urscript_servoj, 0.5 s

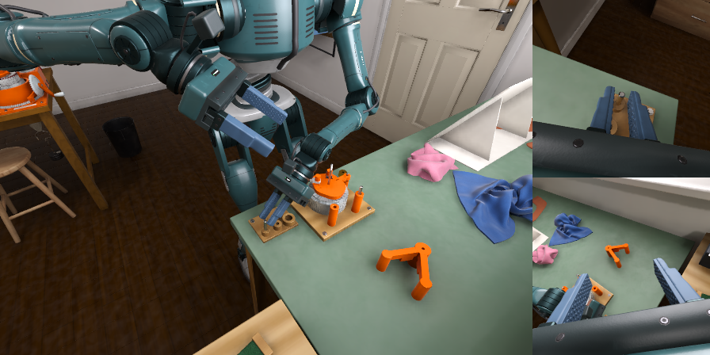R joints 80 92 -75 132 -82 37 -5, 428 -244 367, 61 57 -55, 68 -73 0, 80. L joints 30 4 -71 88 -139 44 -16, 343 -206 62, 12 -76 -64, -99 -15 0, 18. Torso joints 415. Base. Camera 716 -427 570, -65 39 -65, 53 85 -3
servoj([1.3887, 1.6090, -1.3090, 2.3020, -1.4316, 0.6387, -0.0926]) # right
rq_move(70) # right
servoj([0.5163, 0.0742, -1.2453, 1.5303, -2.4227, 0.7704, -0.2734]) # left
rq_move(212) # left
set_torso([0.415])
set_base([0.000, 0.000, 0.0000])

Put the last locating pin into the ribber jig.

servoj([1.3886, 1.6092, -1.3093, 2.3015, -1.4302, 0.6380, -0.0943]) # right
servoj([0.5160, 0.0361, -1.2549, 1.4603, -2.4206, 0.7376, -0.2934]) # left
